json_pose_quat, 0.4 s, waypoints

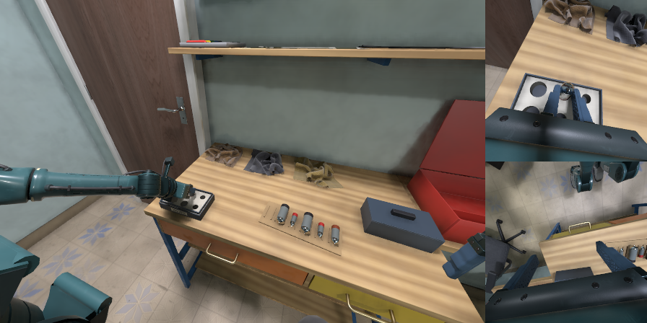R 362 -316 997, 0 0 -100, 0 100 0, 110. L 500 395 844, 71 0 -70, 0 -100 0, 23. Base. Head 20 34. Camera 112 30 1311, 77 28 -57, 34 -94 0
{"right": {"position": [0.362, -0.316, 0.997], "rotation": [0.000, 0.000, 1.000, 0.000], "gripper": 0.110}, "left": {"position": [0.500, 0.395, 0.844], "rotation": [0.001, -0.923, -0.002, -0.385], "gripper": 0.023}, "base": [0.000, 0.000, 0.000], "head": [0.351, 0.600]}

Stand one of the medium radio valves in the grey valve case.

{"right": {"position": [0.362, -0.316, 0.998]}, "left": {"position": [0.501, 0.394, 0.834], "rotation": [0.004, -0.924, -0.001, -0.384], "gripper": 0.020}}
